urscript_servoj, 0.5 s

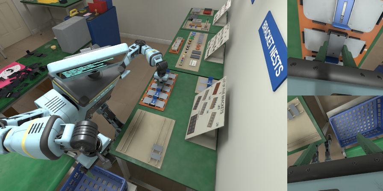R joints 6 134 40 102 130 -88 35, 455 -316 311, 1 0 -100, 1 -100 0, 110. L joints 141 101 -118 129 -98 87 -52, 323 464 38, 0 1 -100, -99 -17 0, 36. Torso joints 369. Base. Camera 729 -397 923, -39 56 -73, 84 54 -3
servoj([0.1007, 2.3401, 0.6949, 1.7867, 2.2626, -1.5357, 0.6165]) # right
rq_move(0) # right
servoj([2.4572, 1.7643, -2.0589, 2.2463, -1.7116, 1.5206, -0.9000]) # left
rq_move(171) # left
set_torso([0.369])
set_base([0.000, 0.000, 0.0000])

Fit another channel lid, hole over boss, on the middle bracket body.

servoj([2.4438, 1.7697, -2.0663, 2.2365, -1.7236, 1.5022, -0.9124]) # left
rq_move(180) # left
